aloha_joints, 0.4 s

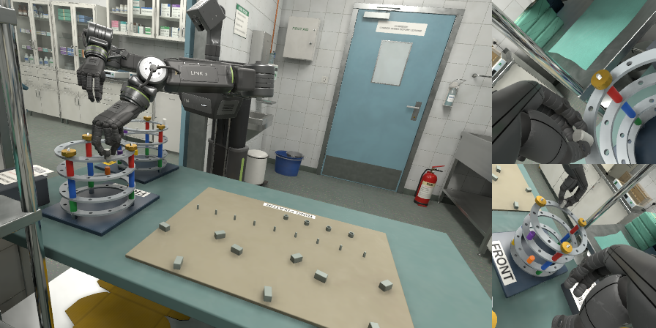R joints 95 19 -79 85 83 -67 17, 558 54 259, 0 0 -100, 62 78 0, 30, tips 13 18 105, 20 61 105, 5 61 105, -8 34 55, -18 33 50. L joints 101 53 -104 80 71 -55 45, 658 342 186, 5 -2 -100, -98 -17 -5, 6, tips 13 -30 104, 20 -50 106, 5 -47 104, -9 -36 47, -18 -35 43. Torso joints 737. Base. Camera 925 946 400, -74 -58 -33, -65 75 13
[1.770, 0.932, -1.808, 1.401, 1.243, -0.960, 0.791, 0.08, 0.013, -0.030, 0.104, 0.020, -0.050, 0.106, 0.005, -0.047, 0.104, -0.009, -0.036, 0.047, -0.018, -0.035, 0.043, 1.663, 0.325, -1.380, 1.487, 1.456, -1.178, 0.297, 0.37, 0.013, 0.018, 0.105, 0.020, 0.061, 0.105, 0.005, 0.061, 0.105, -0.008, 0.034, 0.055, -0.018, 0.033, 0.050, 0.737, 0.000, 0.000, 0.000]

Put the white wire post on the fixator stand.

[1.769, 0.932, -1.808, 1.401, 1.243, -0.959, 0.791, 0.13, 0.012, -0.027, 0.104, 0.020, -0.051, 0.105, 0.005, -0.050, 0.104, -0.009, -0.036, 0.048, -0.018, -0.035, 0.043, 1.663, 0.324, -1.380, 1.487, 1.457, -1.178, 0.296, 0.37, 0.013, 0.018, 0.105, 0.020, 0.060, 0.105, 0.005, 0.061, 0.105, -0.008, 0.034, 0.054, -0.017, 0.033, 0.050, 0.737, 0.000, 0.000, 0.000]
